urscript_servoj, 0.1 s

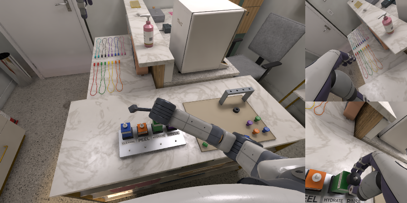R joints 28 26 -51 123 4 -106 70, 464 -111 142, 0 1 -100, 95 -30 0, 26, tips 15 25 124, 24 66 125, 6 67 125, -10 43 56, -22 42 51. L joints 106 21 -65 78 66 -102 51, 620 82 560, 0 0 -100, -100 0 0, 96, tips 15 12 123, 21 -106 124, 4 -106 125, -13 -107 122, -28 -104 102. Torso joints 802. Base. Camera 125 -14 689, 62 -13 -77, -20 -98 0
servoj([0.4865, 0.4547, -0.8890, 2.1521, 0.0681, -1.8510, 1.2149]) # right
rq_move(185) # right
set_thumb([0.015, 0.025, 0.124]) # right
set_index([0.024, 0.066, 0.125]) # right
set_middle([0.006, 0.067, 0.125]) # right
set_ring([-0.010, 0.043, 0.056]) # right
set_little([-0.022, 0.042, 0.051]) # right
servoj([1.8458, 0.3579, -1.1284, 1.3643, 1.1599, -1.7816, 0.8847]) # left
rq_move(0) # left
set_thumb([0.015, 0.012, 0.123]) # left
set_index([0.021, -0.106, 0.124]) # left
set_middle([0.004, -0.106, 0.125]) # left
set_ring([-0.013, -0.107, 0.122]) # left
set_little([-0.028, -0.104, 0.102]) # left
set_torso([0.802])
set_base([0.000, 0.000, 0.0000])

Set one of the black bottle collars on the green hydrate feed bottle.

servoj([0.5049, 0.5247, -0.8986, 2.1743, 0.1595, -1.7399, 1.1163]) # right
rq_move(173) # right
set_thumb([0.016, 0.022, 0.124]) # right
set_index([0.023, 0.070, 0.125]) # right
set_middle([0.006, 0.070, 0.125]) # right
servoj([1.8485, 0.3531, -1.1290, 1.3600, 1.1596, -1.7826, 0.8850]) # left
set_base([0.000, 0.000, 0.0002])
